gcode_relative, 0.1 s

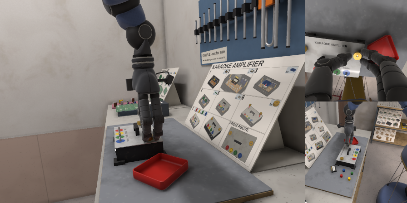R 635 -147 85, 0 1 -100, -20 -98 -1, 23, tips 0 -23 176, 15 22 178, -15 22 178. Base. Camera 419 -614 252, 45 88 -16, 88 -46 -7

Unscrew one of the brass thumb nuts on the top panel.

G91 G1 X0.0 Y0.0 Z0.0 A0.1 B0.0 C-10.1 S23.0
